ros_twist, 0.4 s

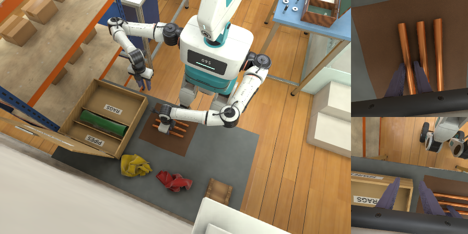R 297 -300 948, 0 0 -100, -6 100 0, 49. L 442 -79 814, 0 0 -100, -100 -7 0, 23. Base. Camera 798 172 1983, -36 -20 -91, -44 90 -2

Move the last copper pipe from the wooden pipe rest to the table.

right_twist: {linear: {x: 0.000, y: 0.000, z: 0.000}, angular: {x: 0.00, y: 0.00, z: 0.00}}
right_gripper: {position: 0.049}
left_twist: {linear: {x: -0.001, y: 0.007, z: 0.066}, angular: {x: 0.00, y: 0.00, z: 0.00}}
left_gripper: {position: 0.023}
cmd_vel: {linear: {x: 0.000, y: 0.000}, angular: {z: 0.000}}
